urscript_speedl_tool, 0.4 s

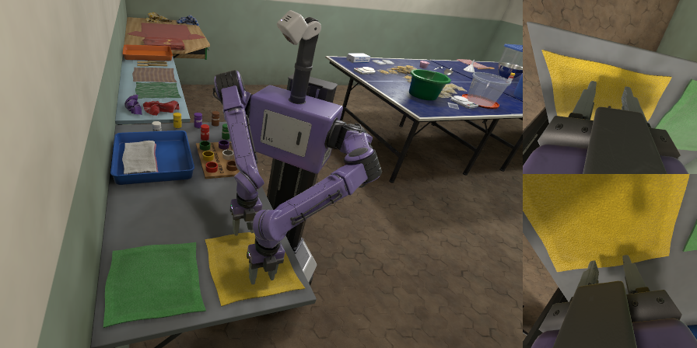R 29 795 811, 0 100 0, -95 0 -32, 47. L 92 795 622, 1 100 0, -95 1 -32, 49. Base. Camera 1632, 6 57 82, 99 -11 0

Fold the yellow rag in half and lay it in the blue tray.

speedl(in_tool([-0.001, 0.002, 0.055, 0.00, -0.01, 0.00]), a=5) # right
rq_move(129) # right
speedl(in_tool([0.002, 0.001, 0.054, 0.00, 0.00, 0.00]), a=5) # left
rq_move(122) # left
set_base([0.000, 0.000, 0.000])
